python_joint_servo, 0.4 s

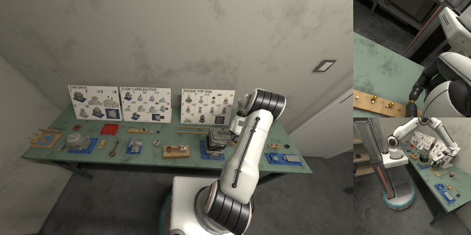R joints 25 52 79 -41 108 138, 488 -252 853, -6 2 -100, -96 26 7, 0, tips 25 52 154, 26 78 157, 9 63 92, -14 59 82, -31 59 74. Torso joints 571. Base. Head 3 49. Camera 20 159 1634, 65 3 -76, 5 -100 0
arm.servo_j([0.437, 0.907, 1.387, -0.717, 1.881, 2.408])
arm.gripper.move(0.000)
arm.move_thumb(0.025, 0.052, 0.154)
arm.move_index(0.026, 0.078, 0.157)
arm.move_middle(0.009, 0.063, 0.092)
arm.move_ring(-0.014, 0.059, 0.082)
arm.move_little(-0.031, 0.059, 0.074)
torso.move(0.571)
base.move(0.000, 0.000, 0.000)
head.move(0.053, 0.862)

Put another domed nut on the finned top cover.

arm.servo_j([0.431, 0.754, 1.391, -0.846, 2.104, 2.264])
arm.move_thumb(0.025, 0.056, 0.152)
arm.move_index(0.027, 0.075, 0.155)
arm.move_middle(0.009, 0.062, 0.092)
arm.move_ring(-0.014, 0.060, 0.081)
arm.move_little(-0.030, 0.058, 0.075)
